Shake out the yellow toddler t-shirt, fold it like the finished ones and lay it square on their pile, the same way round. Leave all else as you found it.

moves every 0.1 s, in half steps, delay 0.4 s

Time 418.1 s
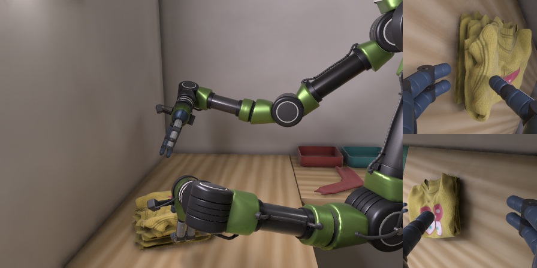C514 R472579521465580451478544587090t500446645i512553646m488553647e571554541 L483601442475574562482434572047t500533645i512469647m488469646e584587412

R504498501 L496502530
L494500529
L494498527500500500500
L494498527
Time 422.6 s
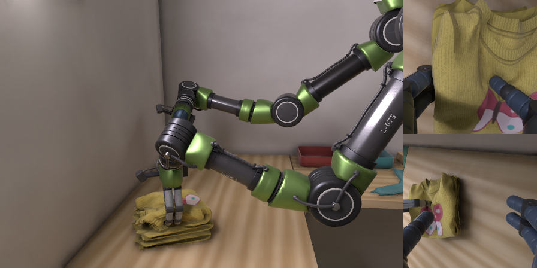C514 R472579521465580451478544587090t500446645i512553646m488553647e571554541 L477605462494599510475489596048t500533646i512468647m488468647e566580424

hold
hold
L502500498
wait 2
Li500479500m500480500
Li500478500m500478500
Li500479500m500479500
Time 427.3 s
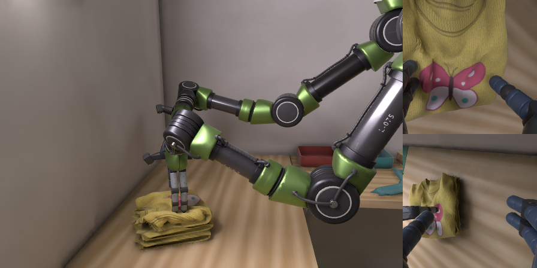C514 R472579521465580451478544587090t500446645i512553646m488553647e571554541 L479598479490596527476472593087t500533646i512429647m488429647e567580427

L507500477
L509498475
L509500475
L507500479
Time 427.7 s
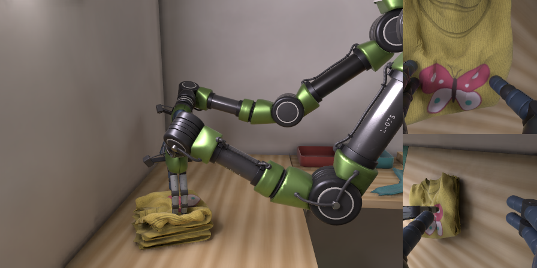C514 R472579522465580451478544587090t500446645i512553646m488553647e571554541 L479599477489596527476472593087t500533646i512429647m488429647e568581426

L504498484
L503498492
hold
hold
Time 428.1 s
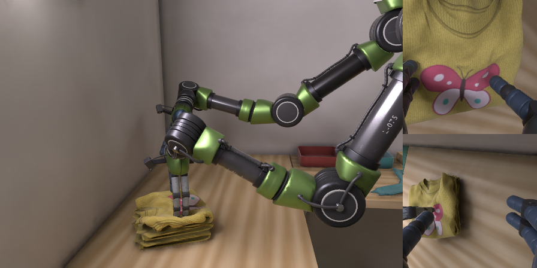C514 R472579522465580451478544587090t500446645i512553646m488553647e571554541 L480599474490596526476472593087t500533646i512429647m488429647e569581425

L502496500
L502486500
L502472500
L502462500
L502458500
L502456500
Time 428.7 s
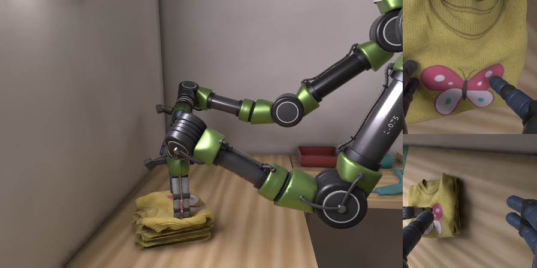C514 R472579522465580451478544587090t500446645i512553646m488553647e571554541 L480599473490596526476472593087t500533646i512430647m488429647e569582425

L502458500
L502470500
L502482500
hold
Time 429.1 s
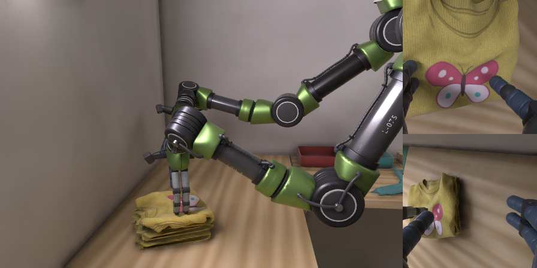C514 R472579521465580451478544587090t500446645i512553646m488553647e571554541 L480594473490596526476472593087t500533646i512429647m488429647e568581425

hold
hold
L500492498496500503500t500524500i500515500m500515500
L501486496491500507500t500532500i500507500m500507500
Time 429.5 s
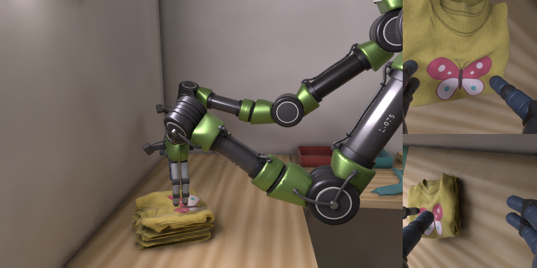C514 R472579521465580451478544587090t500446645i512553646m488553647e571554541 L480589473490596526476472593087t500533646i512429647m488429647e566580426

L497478492486498512500t500537499i500495499m500496499
L497474490482498516500t500522499m500488499
L496470487480496517500t500513499
L494468487479496519500i500497500
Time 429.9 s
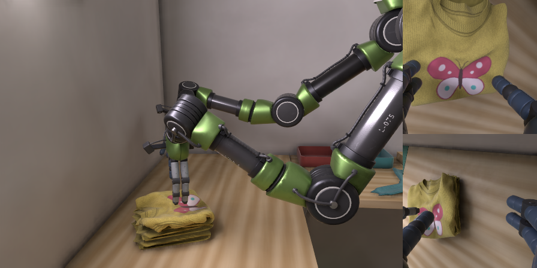C514 R472579521465580451478544587090t500446645i512553646m488553647e571554541 L480588473489596525476473593090t500543646i512437648m488436647e565580426

L494466487479496519500t500502500
L493466489477496519500
L494466487477496519500
L493466489477496519500
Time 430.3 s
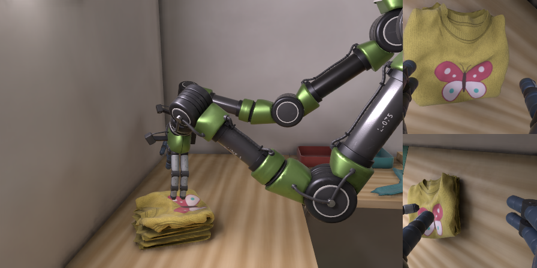C514 R472579521465580451478544587090t500446645i512553646m488553647e571554541 L479585471481597516477480595126t500573645i512427646m488427646e565580427

L494466487477498519500
L494468487477498519500
L495472489481498518500
L497478492486498514500
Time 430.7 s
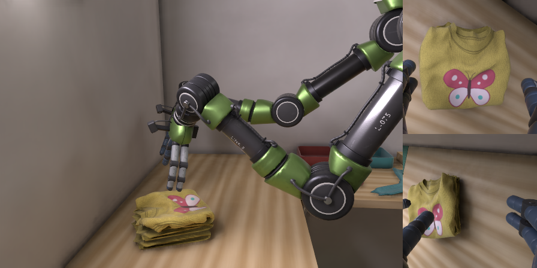C514 R472579521465580451478544587090t500446645i512553646m488553647e571554541 L478580469471596504477489597126t500574645i512427647m488427646e565579429

L501484496491498509500
hold
hold
L500498498
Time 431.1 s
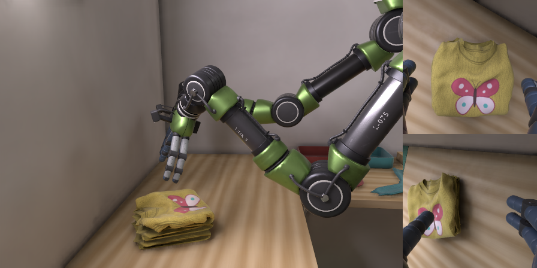C514 R472579522465580451478544587090t500446645i512553646m488553647e571554541 L476575467462592493476498597126t500574645i512427647m488427646e565579431

hold
hold
hold
L505504495504500499500
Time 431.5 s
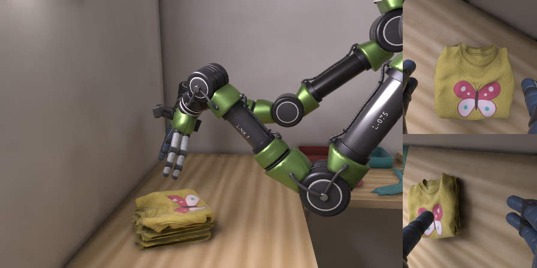C514 R472579522465580451478544587090t500446645i512553646m488553647e571554541 L476573466459591489476500597126t500574645i512427647m488427646e565579432

L508510489509500495500
L511518479517502490500
L514524474522502487500
L514530470526504485500
L516534470528504486500
L514536474528504484500
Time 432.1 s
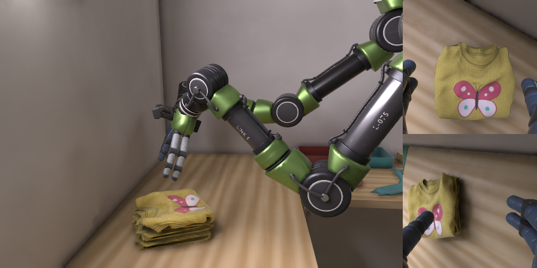C514 R472579522465580451478544587090t500446645i512553646m488553647e571554541 L476574466460591491475499597126t500574645i512427647m488427646e565579431

L511538477528504484500
L509540481528504484500
L506542485528502484500
L505546491524502485500
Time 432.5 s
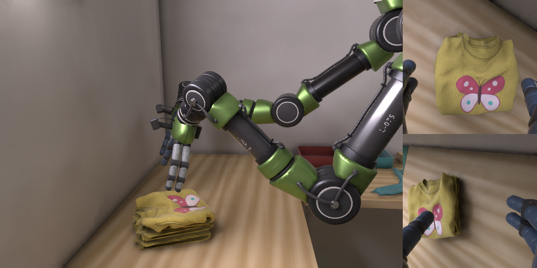C514 R472579521465580451478544587090t500446645i512553646m488553647e571554541 L478579462466594503477488597126t500574645i512427647m488427646e568581426

L503548494518504486500
L502552498512504487500
L502556500506504489500
L502556502504504488500
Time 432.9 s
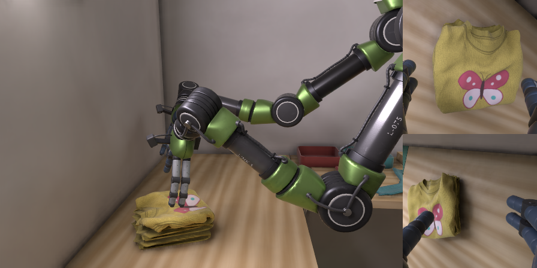C514 R472579521465580451478544587090t500446645i512553646m488553647e571554541 L480585459475595519477475594126t500574645i512427647m488427646e570582422

L501548504504504488500
L501534506
L501520508501502494500
L500510512
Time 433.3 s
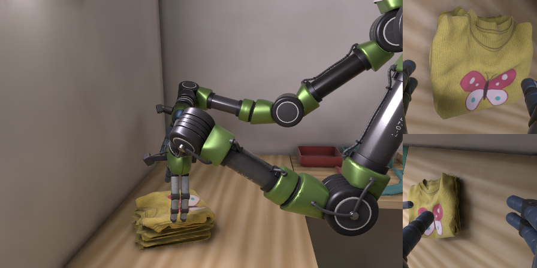C514 R472579521465580451478544587090t500446645i512553646m488553647e571554541 L480593458483595527477469592126t500574645i512427647m488427646e572583420

L500504516
L499502520
L497500524
L494500529
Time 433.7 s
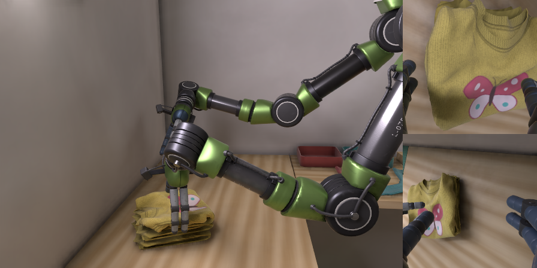C514 R472579521465580451478544587090t500446645i512553646m488553647e571554541 L480600459488595529477469592126t500574645i512427647m488427646e571583420

L494498533
L491500539
L491500539
L493500537
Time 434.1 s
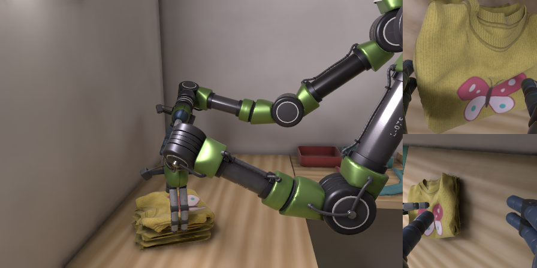C514 R472579521465580451478544587090t500446645i512553646m488553647e571554541 L480601462489595528477470592126t500574645i512427647m488427646e571583421

L494498529
L497498520
hold
L503498496
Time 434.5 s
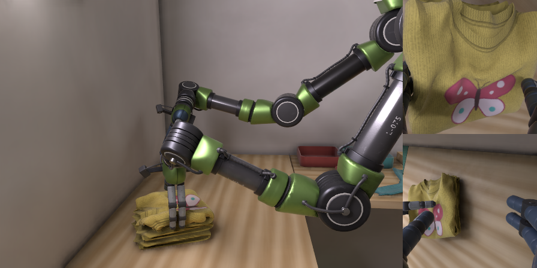C514 R472579521465580451478544587090t500446645i512553646m488553647e571554541 L478601469489595528477470592126t500574645i512427647m488427646e569582423

L506500485
L508500471
L511500461
L512498455
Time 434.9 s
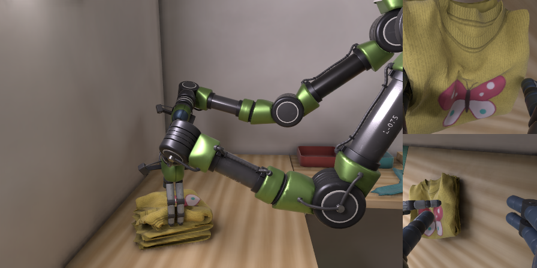C514 R472579521465580451478544587090t500446645i512553646m488553647e571554541 L477601472489595528477470592126t500574645i512427647m488427646e568581424

L515496451
L514488457
L511480463
L508464473
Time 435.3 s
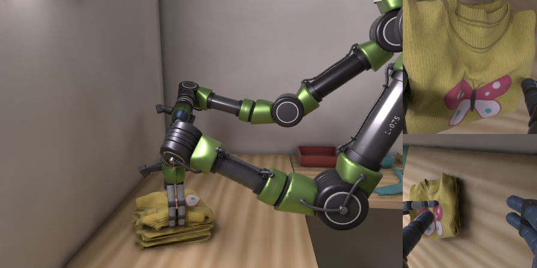C514 R472579521465580451478544587090t500446645i512553646m488553647e571554541 L478601468489595528477470592126t500574645i512427647m488427646e569582423

L507450481
L503438492
L504436499
L502450502
